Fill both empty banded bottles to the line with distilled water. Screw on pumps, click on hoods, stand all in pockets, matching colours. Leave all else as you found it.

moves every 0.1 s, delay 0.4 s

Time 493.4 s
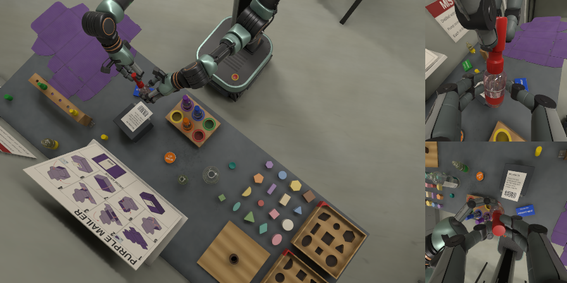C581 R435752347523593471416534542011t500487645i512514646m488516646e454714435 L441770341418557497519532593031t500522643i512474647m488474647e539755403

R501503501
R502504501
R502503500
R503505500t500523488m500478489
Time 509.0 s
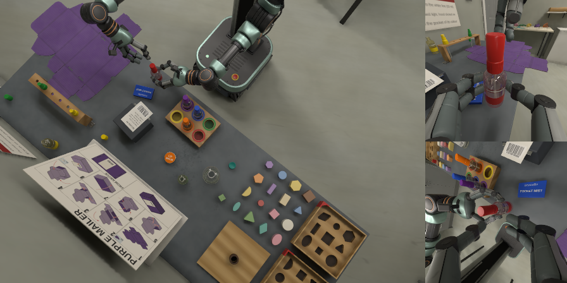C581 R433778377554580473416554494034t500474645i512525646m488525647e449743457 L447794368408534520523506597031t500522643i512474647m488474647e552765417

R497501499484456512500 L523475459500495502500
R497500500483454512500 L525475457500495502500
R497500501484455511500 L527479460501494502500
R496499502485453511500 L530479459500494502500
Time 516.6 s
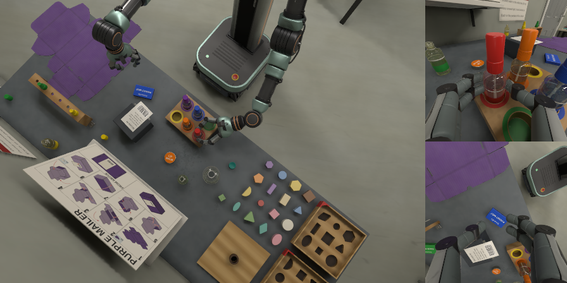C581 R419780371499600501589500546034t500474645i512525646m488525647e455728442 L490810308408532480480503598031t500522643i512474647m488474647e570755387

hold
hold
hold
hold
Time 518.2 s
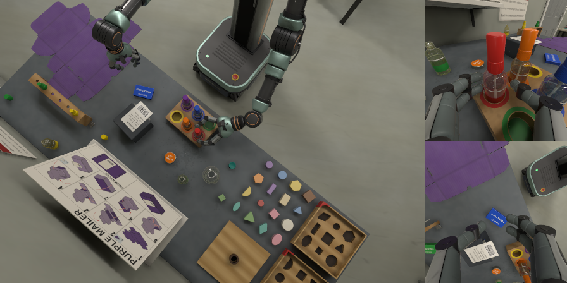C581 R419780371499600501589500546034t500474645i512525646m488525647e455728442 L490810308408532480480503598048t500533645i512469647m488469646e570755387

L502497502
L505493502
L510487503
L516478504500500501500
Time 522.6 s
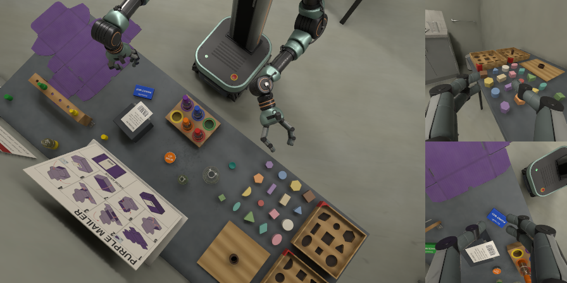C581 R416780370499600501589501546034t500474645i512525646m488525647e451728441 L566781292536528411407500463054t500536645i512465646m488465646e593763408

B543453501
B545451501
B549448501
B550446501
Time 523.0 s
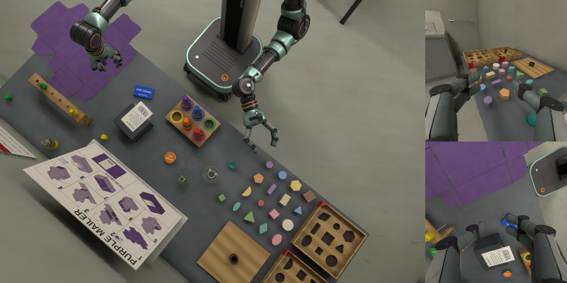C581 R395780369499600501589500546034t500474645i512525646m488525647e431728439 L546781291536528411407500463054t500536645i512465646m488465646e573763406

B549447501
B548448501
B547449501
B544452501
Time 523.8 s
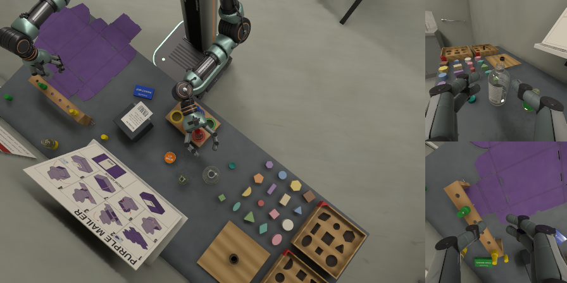C581 R339780363500600501589500546034t500474645i512525646m488525647e375728434 L490781286537528411408500462054t500536645i512465646m488465646e517763402

B517481500
B511488500
hold
hold
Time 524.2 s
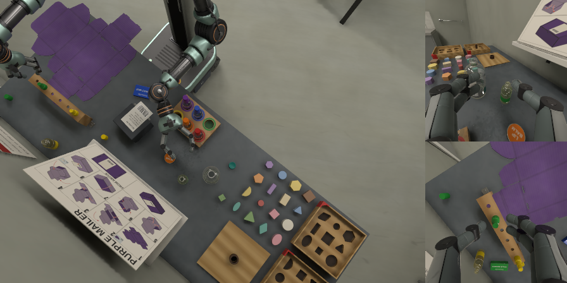C581 R320781361500600501588500547034t500474645i512525646m488525647e357728432 L471781284537528411408500462054t500536645i512465646m488465646e499763400

hold
hold
hold
hold
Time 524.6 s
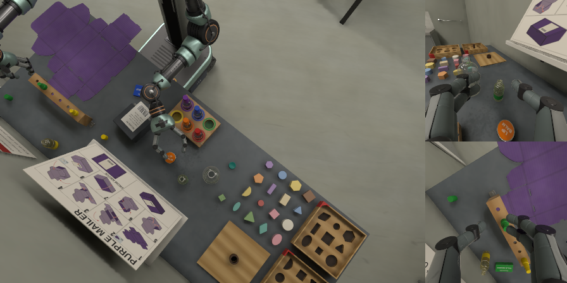C581 R316780361500600501588500547034t500474645i512525646m488525647e353728432 L468781284537528411408500462054t500536645i512465646m488465646e495763400

hold
hold
hold
hold
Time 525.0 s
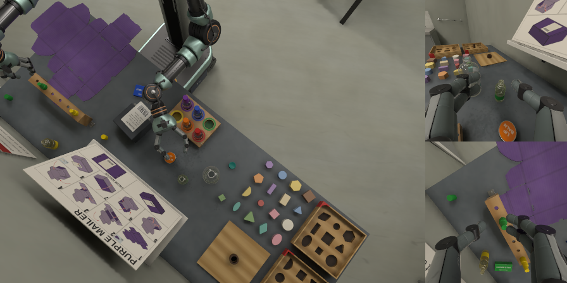C581 R317780360499600501588500547034t500474645i512525646m488525647e352728432 L468781284537528411408500462054t500536645i512465646m488465646e495763400

R500499502
hold
hold
hold
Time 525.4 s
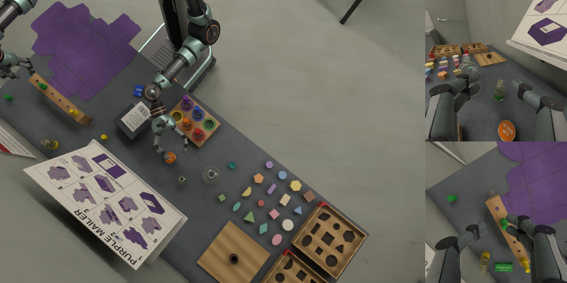C581 R317780361499600501588500547034t500474645i512525646m488525647e352728432 L468781284537528411408500462054t500536645i512465646m488465646e495763400

L500499499500502500500
L499500495501505501500
L499501489502509502500
L498502485503513503500
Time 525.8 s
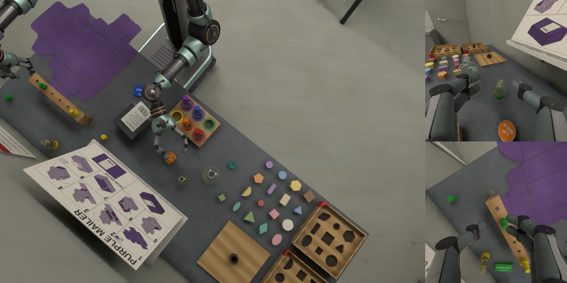C581 R316780360499600501588500547034t500474645i512525646m488525647e352728432 L468781284537528411408500462054t500536645i512465646m488465646e495763400

L498502483504516504500
L497503483505518504500
L496503483505518504500
L496502484505518504500
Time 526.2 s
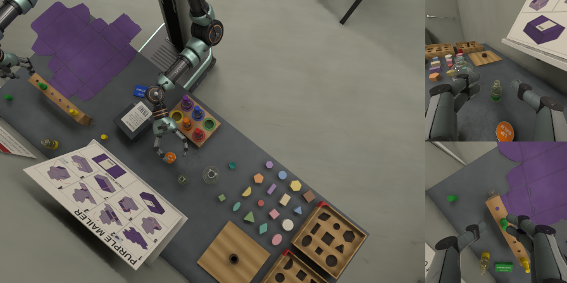C581 R316780361499600501588500547034t500474645i512525646m488525647e352728432 L467782279526531408404499473054t500536645i512465646m488465646e500760397

L495502486504519505500
L495503489504519505500
L494505494505518505500
L491506499504518505500
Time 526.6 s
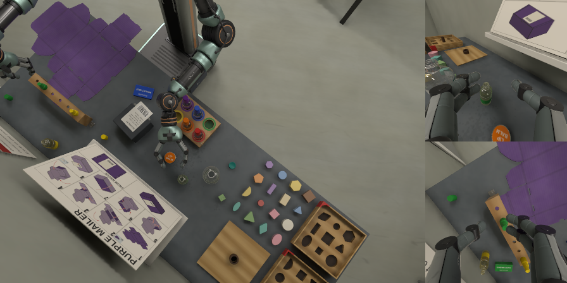C581 R317780360499600501588500547034t500474645i512525646m488525647e352728432 L465784272500538407400494497054t500536645i512465646m488465646e510753391

L490504502502516506500
L491502504499514507500
L494497502497510507500
L498495501495507506500
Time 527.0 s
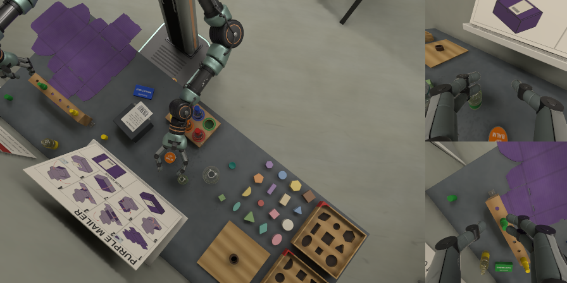C581 R317780360499600501588500547034t500474645i512525646m488525647e352728432 L463786268477542412403487519054t500536645i512465646m488465646e515748388

L501492499493504506500
L505488497491501506500
L506484496489498506500
L505484497490497505500
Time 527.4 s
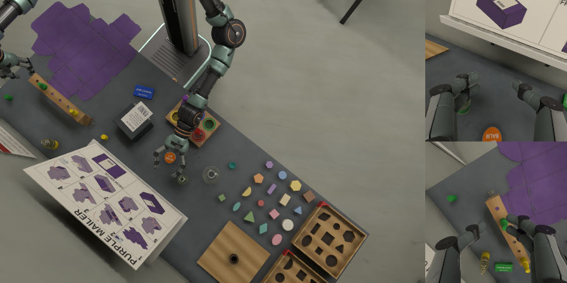C581 R316780361499600501588500547034t500474645i512525646m488525647e352728432 L459787268457536417410479537054t500536645i512465646m488465646e517745387

L504488499493496503500
Re499497499 L505491500495495502500e498503502
L504492501496495501500
L506493501497495501500
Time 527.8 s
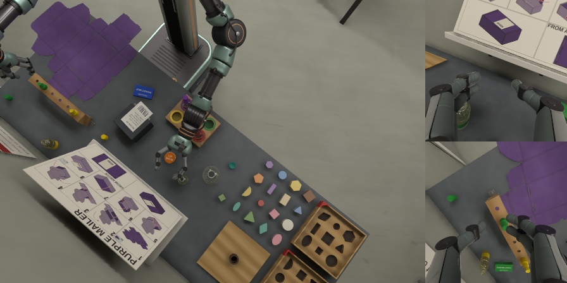C581 R317780361499600501588500547034t500474645i512525646m488525647e352728432 L461782266456521413411477540054t500536645i512465646m488465646e517746387

L506487499496494501500
L506493502497492500500
L506495503497490500500
L506500504500488498500
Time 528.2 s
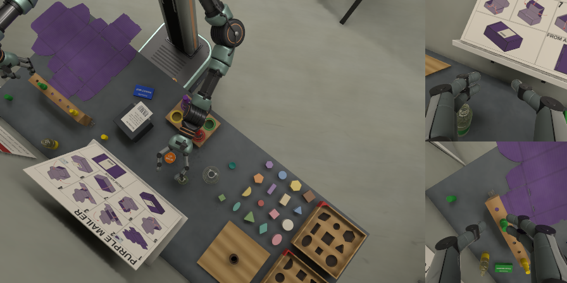C581 R316780361500600501588500547034t500474645i512525646m488525647e352728432 L463780265460516410410477536054t500536645i512465646m488465646e516747388

L507507505503485497500
L505511507505484496500
L503514508506483495500
L501514508507483494500
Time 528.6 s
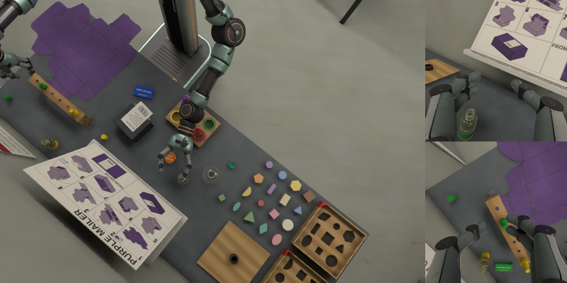C581 R317780361499600501588500547034t500474645i512525646m488525647e352728432 L467778265474513404405479523054t500536645i512465646m488465646e516748390

L500514508506483494500
L500517509506482494500
L501521509505482493500
L500523510504484493500
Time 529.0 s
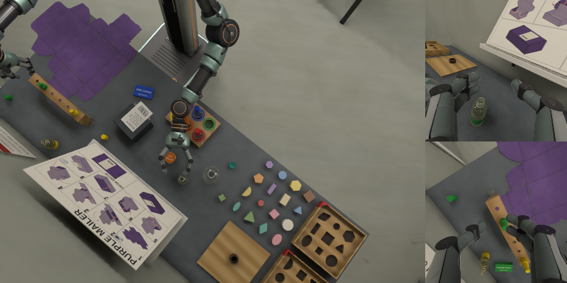C581 R316780361499600501588500547034t500474645i512525646m488525647e352728432 L469784267497522402401484499054t500536645i512465646m488465646e509754392

L498524510502485494500
L496518509501488495500
L495512507501492496500
L497505505
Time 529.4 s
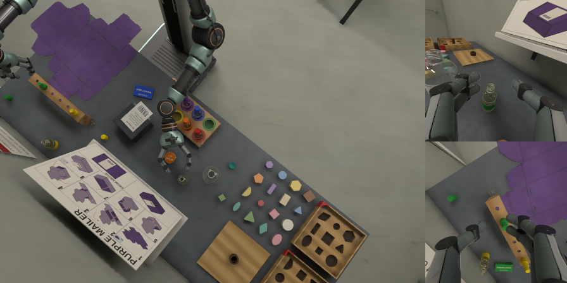C581 R316780360499600501588500547034t500474645i512525646m488525647e352728432 L469793271523528407404494474054t500536645i512465646m488465646e495760393

L499501503
hold
hold
hold
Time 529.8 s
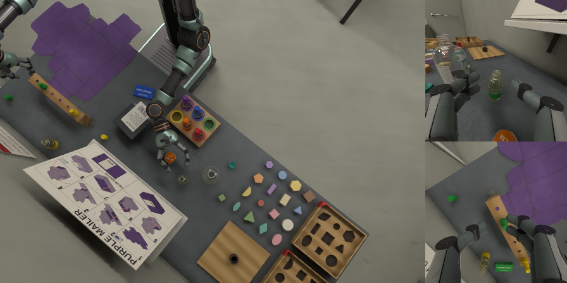C581 R316780360499600501588500547034t500474645i512525646m488525647e352728432 L468799273536528411407500463054t500536645i512465646m488465646e484763393

hold
hold
hold
hold
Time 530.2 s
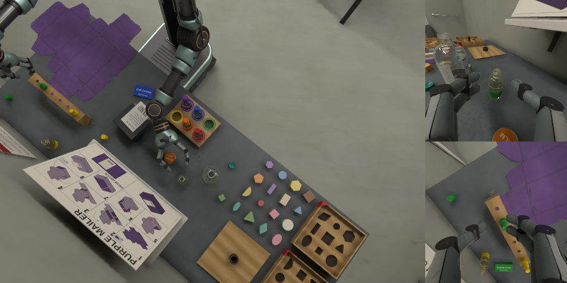C581 R317780361499600501588500547034t500474645i512525646m488525647e352728432 L468799273536528411407500463054t500536645i512465646m488465646e484763393

hold
hold
hold
hold
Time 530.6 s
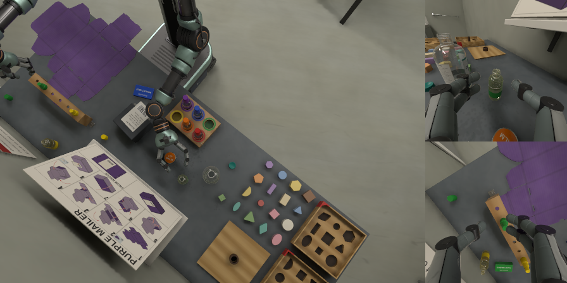C581 R316780360499600501588500547034t500474645i512525646m488525647e352728432 L468799273536528411407500463054t500536645i512465646m488465646e484763393

hold
hold
hold
L501502498
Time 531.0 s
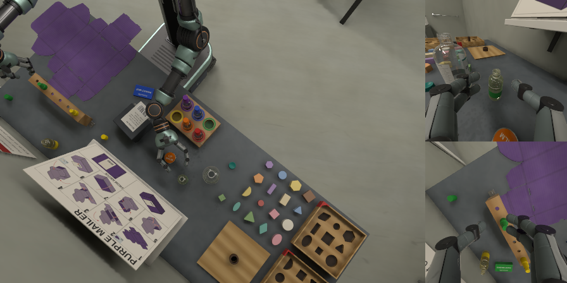C581 R316780360499600501588500547034t500474645i512525646m488525647e352728432 L468799273536528411407500463054t500536645i512465646m488465646e484763393

L502507493
L504514486
L506520481t500496500i500504500m500504500
L507520480t500493499i500506499m500506499
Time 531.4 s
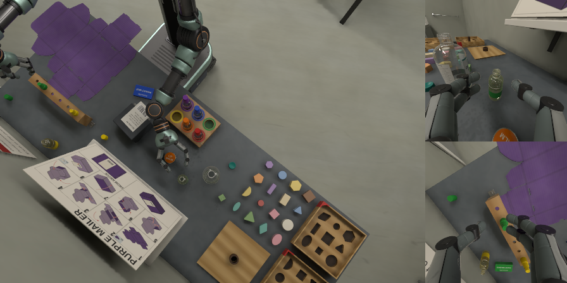C581 R316780361499600501588500547034t500474645i512525646m488525647e352728432 L468800273536528411407500463054t500536645i512465646m488465646e484763393

L507518483t500497500i500503500m500503500
L505512489t500496500i500505500m500504500
L503507494t500496501m500504501
L502503498i500504500
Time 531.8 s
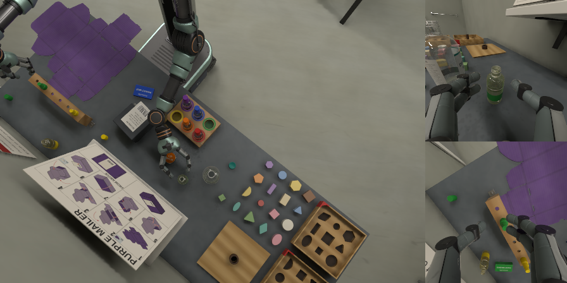C581 R316780360499600501588500547034t500474645i512525646m488525647e352728432 L471807265536528411407500463048t500533645i512468646m488468646e478760386

Lt500496500i500504500m500505500
Lt500495500i500504500m500505500
Lt500495500i500504500m500505500
Lt500494498m500504499
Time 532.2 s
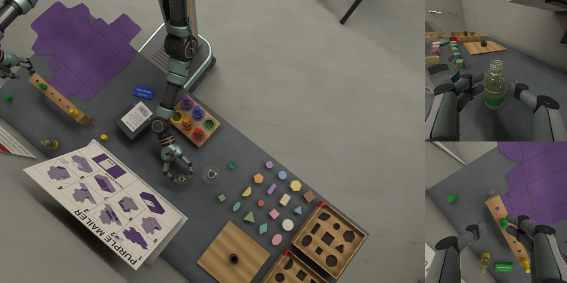C581 R316780360499600501588500547034t500474645i512525646m488525647e352728432 L472812261536528411407500463040t500529645i512472646m488472647e474757381

Lt500482493i500513496m500513495
Lt500472487i500521492m500522491
Lt500470486i500524491m500525491
Lt500470486i500524491m500525491
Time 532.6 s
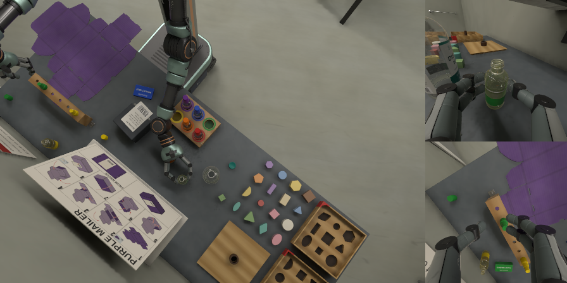C581 R316780360499600501588500547034t500474645i512525646m488525647e352728432 L472812261536528411407500463034t500526646i512474647m488475647e473756380

hold
L500496502
hold
hold
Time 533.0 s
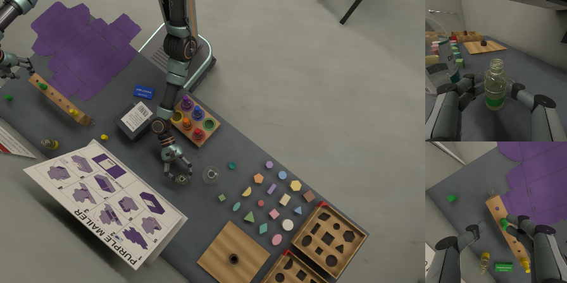C581 R316780360499600501588500547034t500474645i512525646m488525647e352728432 L472812261536528411407500463030t500523645i512476646m488476646e473756380

hold
hold
hold
hold
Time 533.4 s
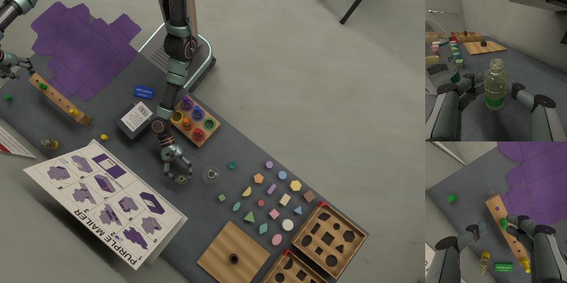C581 R316780360499600501588500547034t500474645i512525646m488525647e352728432 L472812261536528411407500463030t500523645i512476646m488476646e474756380

hold
hold
hold
hold
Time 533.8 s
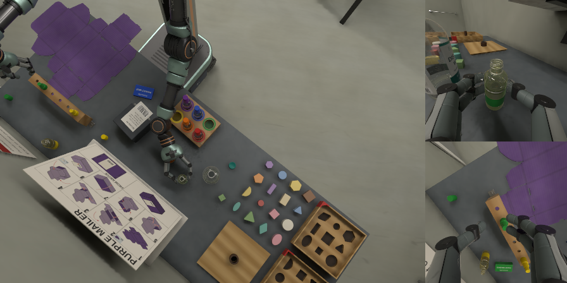C581 R316780360499600501588500547034t500474645i512525646m488525647e352728432 L472812261536528411407500463030t500523645i512476646m488476646e474756380

hold
hold
hold
hold
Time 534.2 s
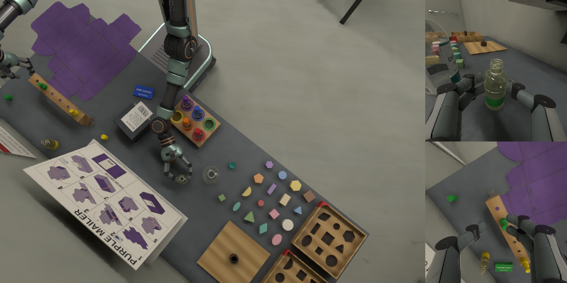C581 R316780360499600501588500547034t500474645i512525646m488525647e352728432 L472812261536528411407500463030t500523645i512476646m488476646e474756380

hold
hold
hold
hold
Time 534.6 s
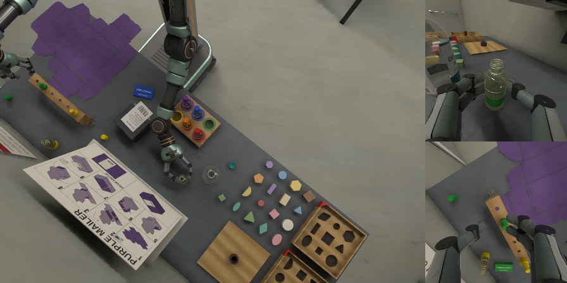C581 R316780360499600501588500547034t500474645i512525646m488525647e352728432 L472812261536528411407500463030t500523645i512476646m488476646e474756380

hold
hold
hold
hold
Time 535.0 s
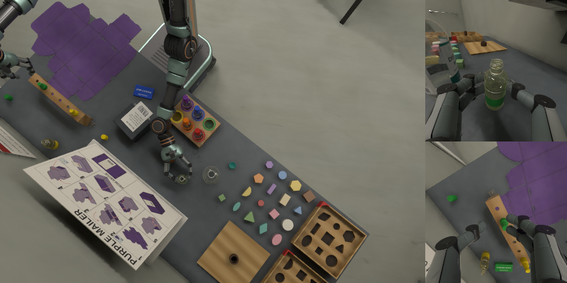C581 R316780360499600501588500547034t500474645i512525646m488525647e352728432 L472812261536528411407500463030t500523645i512476646m488476646e474756380

hold
hold
hold
hold
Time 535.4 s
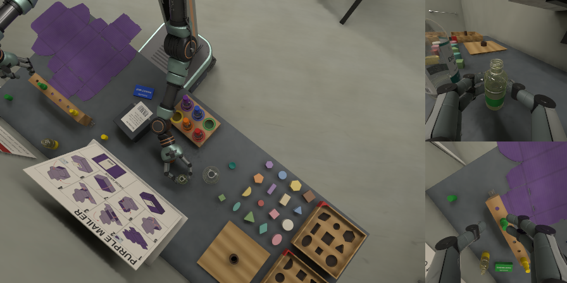C581 R316780360499600501588500547034t500474645i512525646m488525647e352728432 L472812261536528411407500463030t500523645i512476646m488476646e474756380

hold
hold
hold
hold
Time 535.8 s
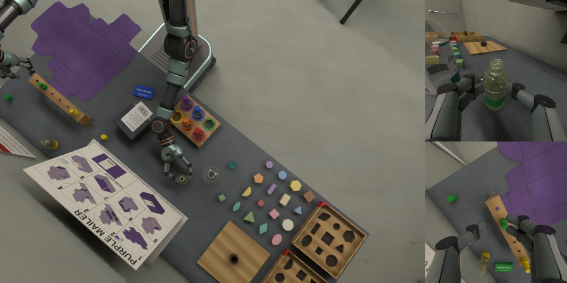C581 R316780360499600501588500547034t500474645i512525646m488525647e352728432 L472812261536528411407500463030t500523645i512476646m488476646e474756380

hold
hold
hold
hold
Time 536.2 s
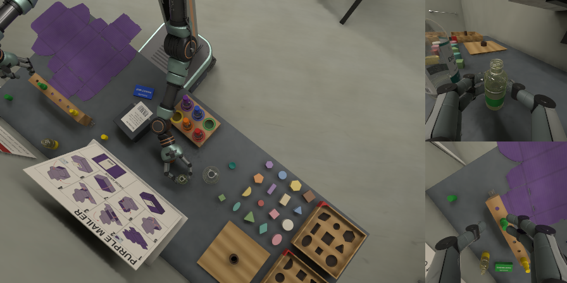C581 R316780360499600501588500547034t500474645i512525646m488525647e352728432 L472812261536528411407500463030t500523645i512476646m488476646e474756380

hold
hold
hold
hold
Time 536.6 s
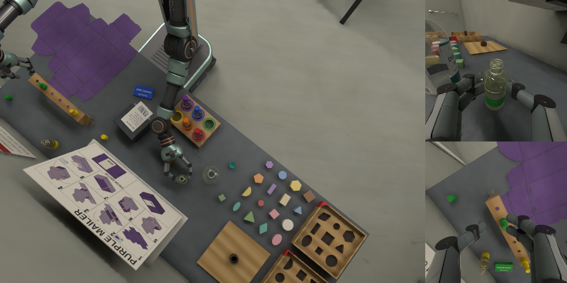C581 R316780360499600501588500547034t500474645i512525646m488525647e352728432 L472812261536528411407500463030t500523645i512476646m488476646e474756380

hold
hold
hold
hold
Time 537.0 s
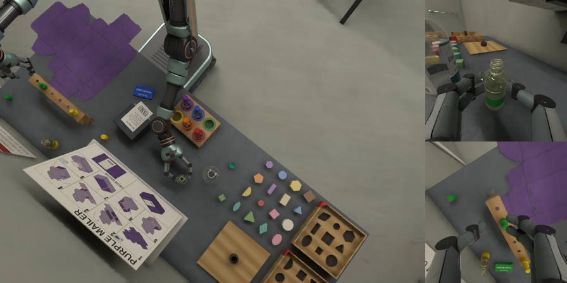C581 R316780360499600501588500547034t500474645i512525646m488525647e352728432 L472812261536528411407500463030t500523645i512476646m488476646e474756380

hold
hold
hold
hold
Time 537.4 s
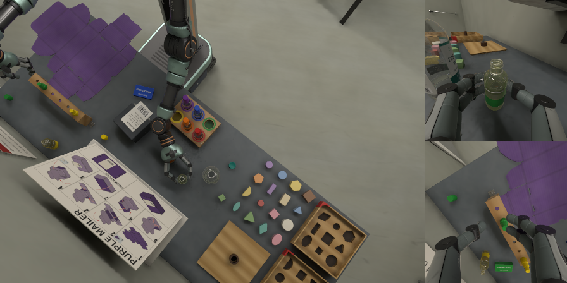C581 R316780360499600501588500547034t500474645i512525646m488525647e352728432 L472812261536528411407500463030t500523645i512476646m488476646e474756380

hold
hold
hold
hold
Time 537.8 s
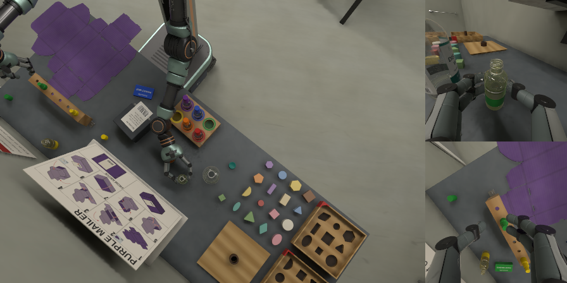C581 R316780360499600501588500547034t500474645i512525646m488525647e352728432 L472812261536528411407500463030t500523645i512476646m488476646e474756380

L500497502
L500492502
R501498501 L500484502499500499500
L498472502
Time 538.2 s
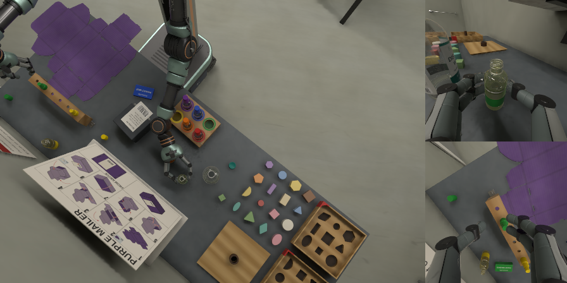C581 R316780360499600501588500547034t500474645i512525646m488525647e352728432 L472812261536528411407500463030t500523645i512476646m488476646e474756380

L494464504499502499500t500471487i500525490
L481468512497508498500
L468479520495513496500
L461486524493516495500
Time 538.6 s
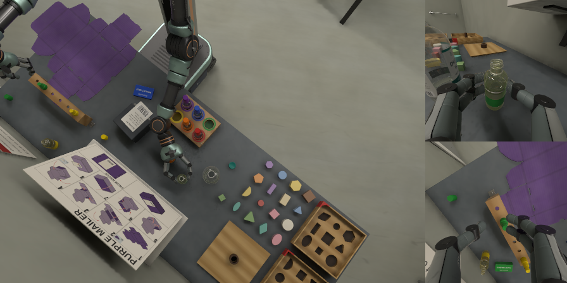C581 R317780360499600501588500547034t500474645i512525646m488525647e352728432 L472806261536527411407500463030t500523645i512476646m488476646e477758382

L461488524492517495500
L465492524493517496500
L466493523493517496500
R501499502 L466493523493518495500
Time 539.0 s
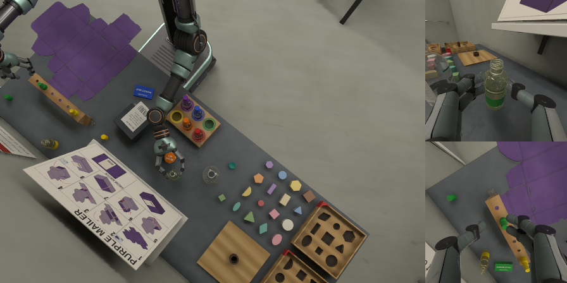C581 R317780360499600501588500547034t500474645i512525646m488525647e352728432 L463797266525522406403502475030t500523645i512476646m488476646e482761389

L466492522494518495500
L466492523495518495500
L465492523495518495500
L464495524496519495500
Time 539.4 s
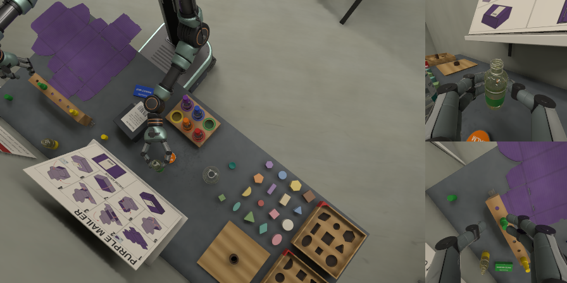C581 R317780360499600501588500547034t500474645i512525646m488525647e352728432 L446794276500511401400508501030t500523645i512476646m488476646e485765400

L464496524497518496500
L464497526498518495500
L464498527499519495500
L465497526500518494500
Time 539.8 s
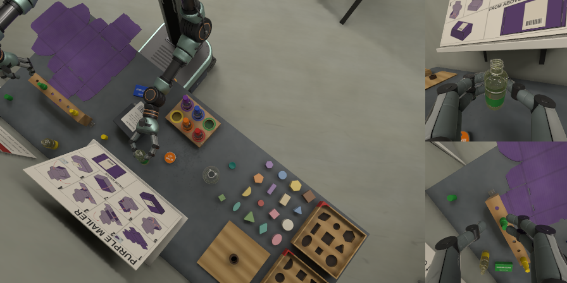C581 R317780360499600501588500547034t500474645i512525646m488525647e352728432 L430791285475505403405516526030t500523645i512476646m488476646e487767406

L465494526500518493500
L462491526500518492500
L461489525501518491500
L458487523502517490500
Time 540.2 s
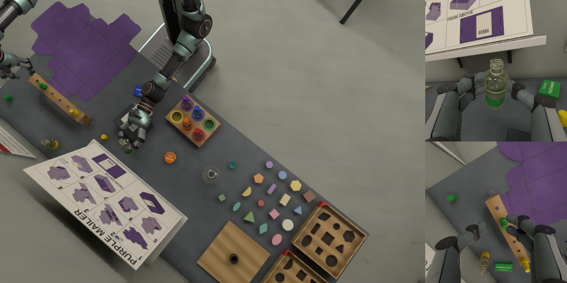C581 R317780360499600501588500547034t500474645i512525646m488525647e352728432 L415791295452507413416523548030t500523645i512476646m488476646e487768410

L459486520502516490500
L456484518502516490500
L456483518502517490500
L456482518502517490500
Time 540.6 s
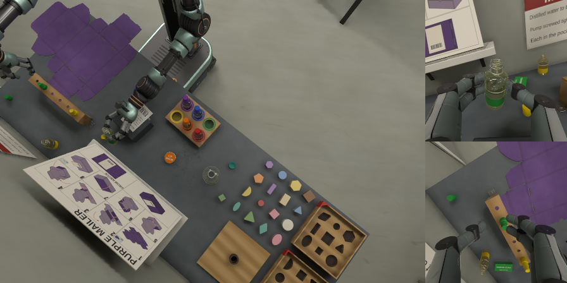C581 R317780360499600501588500547034t500474645i512525646m488525647e352728432 L398789305433515427433532567030t500523645i512476646m488476646e484768412

L457482518502516491500
L457482517502516491500
L457481516502517490500
L459482516502517490500
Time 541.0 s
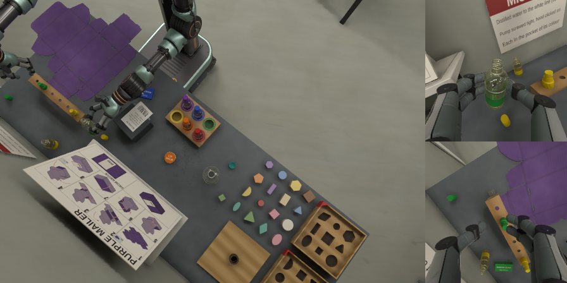C581 R317780360499600501588500547034t500474645i512525646m488525647e353728432 L380783312422528444456537581030t500523645i512476646m488476646e474769408

L460482517502517490500
L462485519502516490500
L463487520502516490500
L465489520502515491500
